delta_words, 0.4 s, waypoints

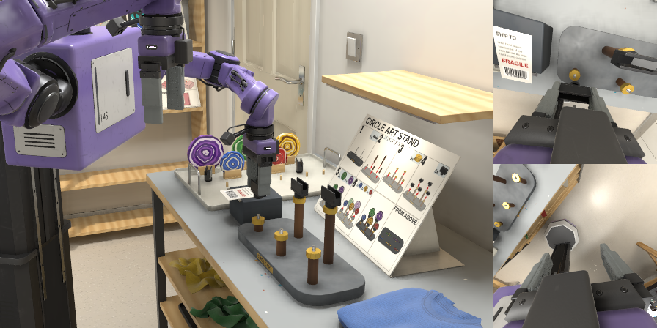R -134 236 1047, 0 100 0, -23 0 -97, 94. L 30 521 1470, 0 100 0, 38 0 -93, 55. Base. Camera 665, 0 30 95, 100 0 0

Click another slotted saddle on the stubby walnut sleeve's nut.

R right 0 L down 38 away 1 tipaway 0 close 10 B500500500
